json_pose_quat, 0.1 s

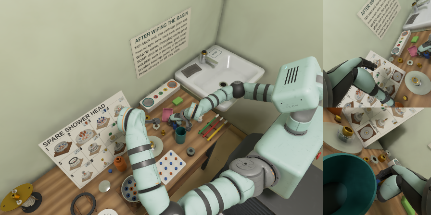R 524 139 30, 0 0 -100, 94 33 0, 19, tips 12 22 104, 20 53 106, 5 53 105. L 520 383 314, 0 0 -100, -94 34 0, 81, tips 13 10 103, 18 -89 104, 3 -90 105. Base. Camera 135 566 968, 45 -39 -80, -69 -72 -4
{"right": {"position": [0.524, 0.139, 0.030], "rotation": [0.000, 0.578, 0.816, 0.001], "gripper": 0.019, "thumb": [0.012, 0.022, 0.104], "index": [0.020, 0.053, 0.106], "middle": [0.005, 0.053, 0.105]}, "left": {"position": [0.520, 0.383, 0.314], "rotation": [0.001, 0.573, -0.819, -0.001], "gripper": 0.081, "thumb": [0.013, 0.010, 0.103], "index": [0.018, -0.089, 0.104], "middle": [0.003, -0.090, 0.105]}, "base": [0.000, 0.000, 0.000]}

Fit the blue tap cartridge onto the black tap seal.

{"right": {"position": [0.524, 0.138, 0.031], "gripper": 0.004, "thumb": [0.013, 0.035, 0.101], "index": [0.019, 0.045, 0.103], "middle": [0.005, 0.047, 0.103]}}
